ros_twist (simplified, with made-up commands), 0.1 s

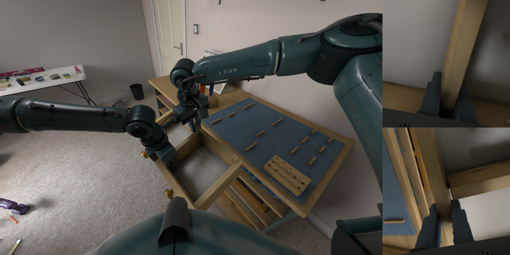R 472 -56 221, 8 -18 -98, -54 82 -19, 15. L 383 34 156, 13 -26 -96, -84 -54 3, 14. Base. Head -5 42. Camera 113 -7 549, 74 -7 -67, -9 -100 0

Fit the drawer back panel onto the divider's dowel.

right_twist: {linear: {x: 0.008, y: -0.011, z: 0.008}, angular: {x: -0.11, y: -0.09, z: 0.01}}
right_gripper: {position: 0.000}
left_twist: {linear: {x: 0.000, y: 0.000, z: 0.000}, angular: {x: 0.00, y: 0.00, z: 0.00}}
left_gripper: {position: 0.000}
cmd_vel: {linear: {x: 0.000, y: 0.000}, angular: {z: 0.00}}
head: {pan: 0.00, tilt: 0.00}
